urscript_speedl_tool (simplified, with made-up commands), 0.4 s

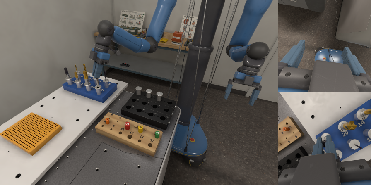R -212 377 653, -29 92 -26, -66 0 75, 11. L 474 436 541, -16 93 -34, -91 0 42, 94. Base. Camera 1449, 1 60 80, 100 -1 0

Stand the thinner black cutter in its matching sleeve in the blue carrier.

right: speedl(in_tool([0.000, -0.001, 0.007, 0.00, 0.00, 0.00]), a=5)
right: rq_move(255)
left: speedl(in_tool([0.000, 0.000, 0.000, 0.00, 0.00, 0.00]), a=5)
left: rq_move(0)
set_base([0.000, 0.000, 0.000])
